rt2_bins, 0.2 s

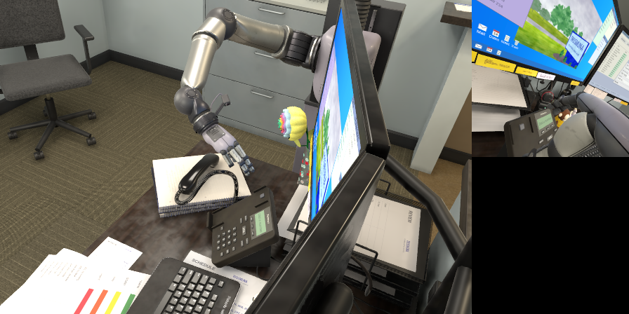R 562 -107 201, -16 49 -86, 61 73 30, 74, tips 13 -4 105, 20 83 106, 5 83 106, -8 34 55. Camera 1256 188 795, -73 -32 -61, -45 89 6

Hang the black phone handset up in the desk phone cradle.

0 111 105 124 115 117 151 20 128 128 128 128 128 128 128 128 128 128 128 128
